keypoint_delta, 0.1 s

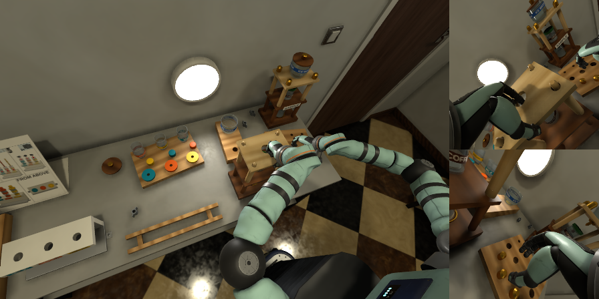R 393 804 470, 1 100 -1, -50 1 87, 39, tips 12 13 104, 20 65 105, 5 66 105. L 213 648 340, 0 100 0, 36 0 -93, 28, tips 12 -10 104, 12 -64 105, 6 -37 53. Base. Camera 965, 6 87 49, 100 -7 0

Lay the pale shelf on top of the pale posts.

R500500500502500496498500504t500500500i500500500m500500500 L500500499495501514506501487t501487499i502514497m500499499 B500500500
